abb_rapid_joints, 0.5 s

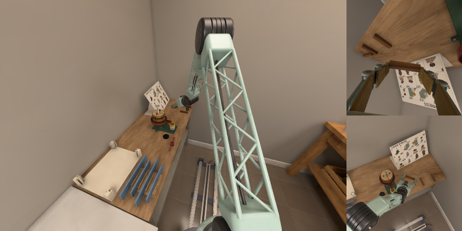R joints 17 48 105 -32 -27 16, 1033 -220 983, 79 2 -61, -4 100 -3, 94. Torso joints 155. Base. Head -20 36. Camera 62 180 1601, 76 -28 -58, -34 -94 0
MoveAbsJ [17.0,47.9,104.8,-32.4,-27.5,15.8], vmax, fine, tool0;
g_MoveTo 94.3;
Set_torso [155.2];
Set_base [0.0,0.0,0.0];
Set_head [-20.1,35.5];

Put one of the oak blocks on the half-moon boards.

MoveAbsJ [20.8,44.4,104.9,-76.7,-37.4,38.1], vmax, fine, tool0;
g_MoveTo 85.2;
Set_base [-0.1,0.0,0.0];
